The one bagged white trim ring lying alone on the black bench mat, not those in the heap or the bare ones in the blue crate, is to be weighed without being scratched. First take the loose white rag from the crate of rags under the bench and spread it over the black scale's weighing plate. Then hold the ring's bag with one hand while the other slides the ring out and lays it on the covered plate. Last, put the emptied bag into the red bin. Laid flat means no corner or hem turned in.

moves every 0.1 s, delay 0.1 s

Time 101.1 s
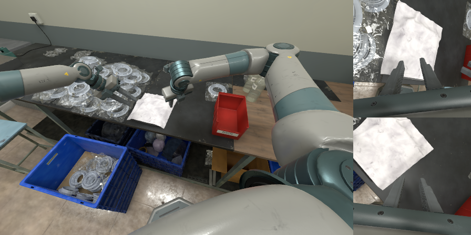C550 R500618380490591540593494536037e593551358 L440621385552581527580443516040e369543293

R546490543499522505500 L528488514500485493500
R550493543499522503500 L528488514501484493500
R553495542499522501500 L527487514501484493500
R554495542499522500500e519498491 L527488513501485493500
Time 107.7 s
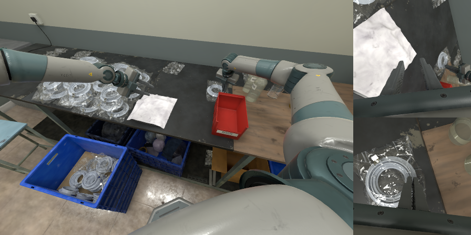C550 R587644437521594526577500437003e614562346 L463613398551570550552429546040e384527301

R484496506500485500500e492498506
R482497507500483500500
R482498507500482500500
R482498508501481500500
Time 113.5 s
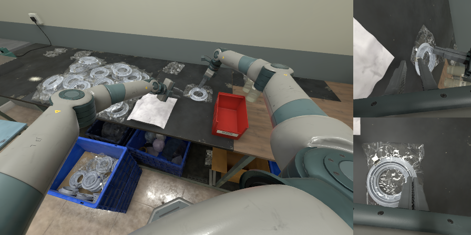C550 R543644446469594514543501590003e592568357 L508640421561562550548421539030e425571318

L516510508
L515506509
L514502509
L512500508
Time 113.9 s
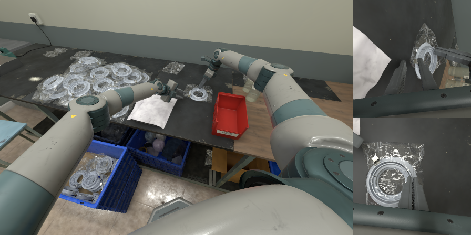C550 R543644446469594514543501590003e592568356 L514643424561562550548421539030e435576318

L508499504
hold
hold
L498498498500499500470
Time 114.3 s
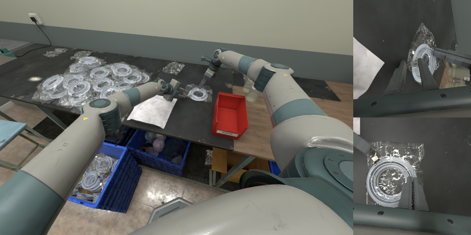C550 R543644446469594514543501590003e592568356 L516644426561562550548421539030e439578318

hold
L499498497
hold
hold
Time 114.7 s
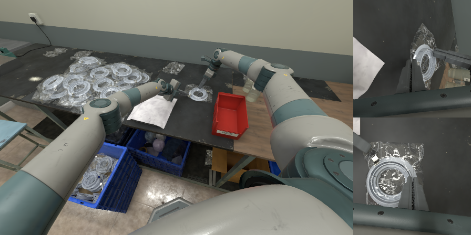C550 R543644446469594514543501590003e592568356 L516644426561562550547421539002e440577318

hold
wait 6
L499497496
hold
hold
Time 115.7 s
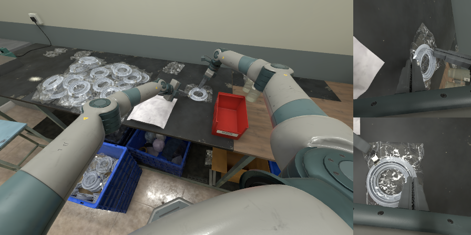C550 R543644446469594514543501590003e592568356 L516644426561562550547421540002e439577318

hold
hold
R499498498500500500531
hold
hold
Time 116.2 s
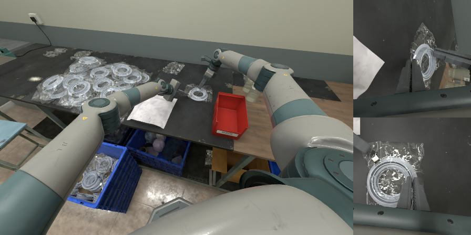C550 R543644446469594514543501590034e592568356 L516644426561562550547421540002e439577318

hold
R500498498
hold
R500493498
R500485498
R500476497501502500496e503488501
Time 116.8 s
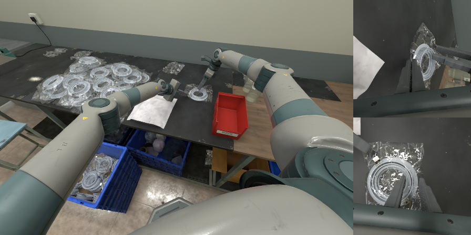C550 R543642446469594514543501590034e592567356 L516644426561562550547421540002e439577318

R500469495500506500500e507483500
R501471493500511500500 L499494498
R502480491500517500500 L498489498
R503491490500520499500 L497482500
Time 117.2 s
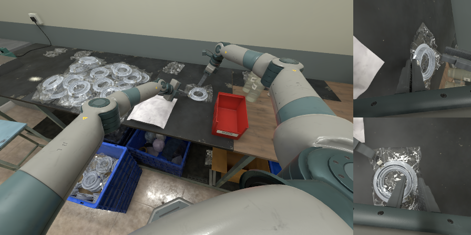C550 R544634445470594517552501585030e598561355 L516643426561562550547421539002e439576318

R504497489499523500500 L497479500
R503498489499523500500 L498477500500501500500
R504498489499523500500 L498477499
R504498489500523500500 L497477500
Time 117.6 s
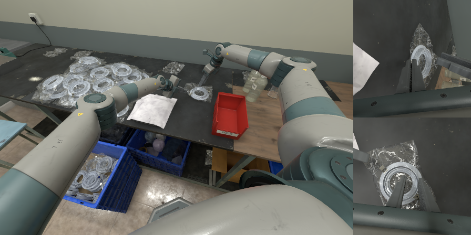C550 R545633442476594524573501569030e604560352 L516636427561562550548421539002e437572319

R505499489500523499500 L497476500
R504499488500523499500 L497477500
R504499489499523500500 L497477500
R504499489499523500500 L497478500
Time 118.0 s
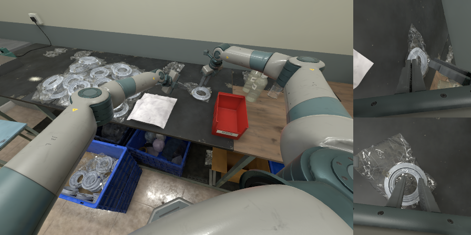C550 R547633439484594529588501547030e607559350 L515629428561562550548421539002e435567320

R504499488499523500500 L497479500
R504499488500523499500 L498483499
R504498488500523500500 L498489498
R505498488500523500500
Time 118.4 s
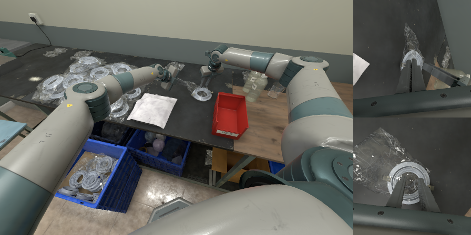C550 R548634435492595532598501522030e609558350 L514624429561562550548421539002e434564321

R505498488500523500500 L499497498501500500500
R505499488499523499500
R504499488499523499500e492497505
R504499488499523499500
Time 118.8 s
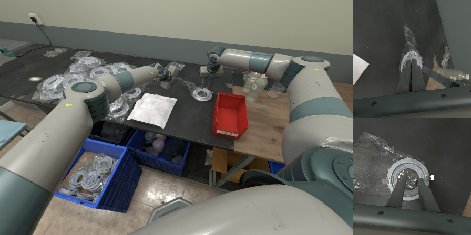C550 R550634432501595532600501495030e608558350 L514624429561562550548421539002e434564321

R504499487500523500500
R504499487500522500500
R504499487500521500500 L500498497
R504499490499518499500
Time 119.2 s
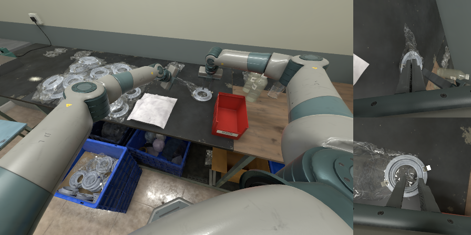C550 R552634428509595530595501469030e608557350 L514624429561562550548421539002e434564321

R502499492499513499500
R500499494500508500500
R500498496500504500500
R500498497500502500500
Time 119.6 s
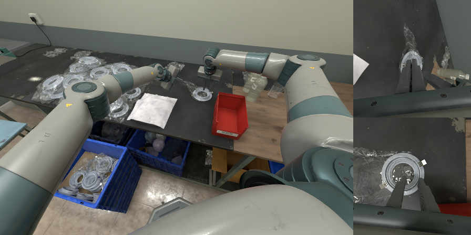C550 R552634426513595528591500458030e607557351 L514624429561562550548421539002e434564320

hold
hold
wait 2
R503501499498500501494
R506504500495499503500
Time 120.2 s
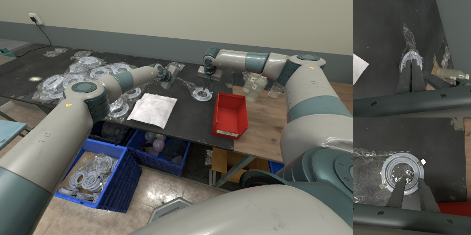C550 R552634426514595528590500457026e606557351 L514624429561562550548421539002e434564321

R511507501492499504500
R513509501490499505500
R514511501490499505500
R512513500490499505500
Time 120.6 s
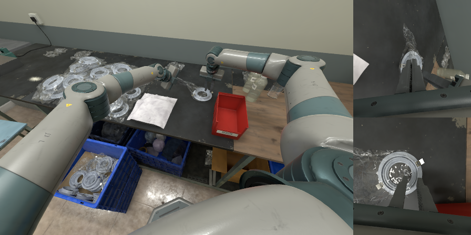C550 R556637427509598519591500458024e606559351 L514624429561562550548421539002e434564321

R508515499493499503497
R505517499
R502518499
R501516499500500500500
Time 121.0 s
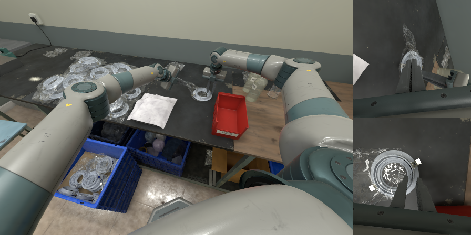C550 R559642427505599511591500459021e605561351 L514624429561562550548421539002e434564320

R500511498
hold
hold
hold
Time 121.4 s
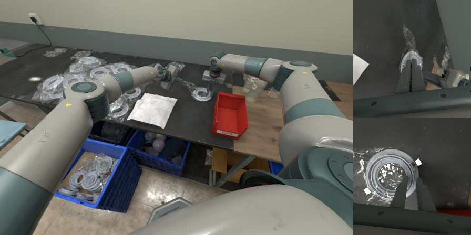C550 R559646427505599511591500459021e605563351 L514624429561562550548421539002e434564320

R499498499500500500494
hold
R499498499500500500494
R499498498500500500495
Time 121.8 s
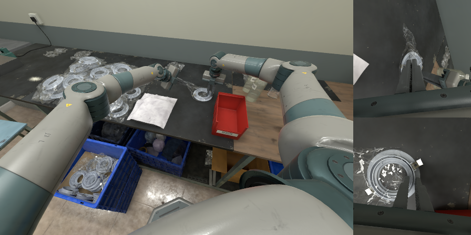C550 R559646427505599511591500459012e605563351 L514624429561562550548421539002e434564321

R499499498500500500496
hold
R500499498500500500497
R500499499500500500497
R500499499500500500497
R499499499500500500497
